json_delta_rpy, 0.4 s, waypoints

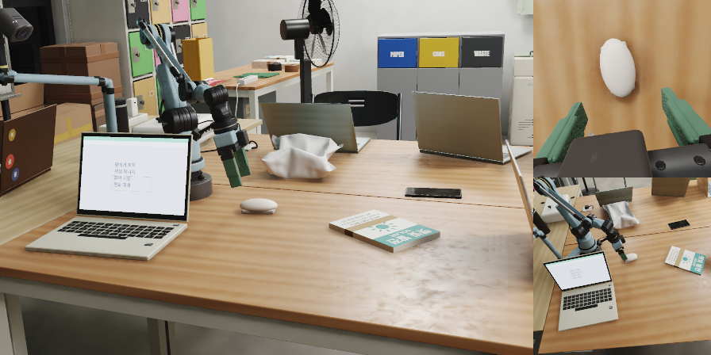R 240 66 95, 15 19 -97, 78 -62 0, 94. Camera 1726 -615 543, -86 44 -27, 46 89 -4

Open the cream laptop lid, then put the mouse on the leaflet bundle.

{"arm": {"position": {"x": 8.4, "y": 15.2, "z": -28.1}, "rotation": {"roll": 0.7, "pitch": -0.8, "yaw": 1.1}}}
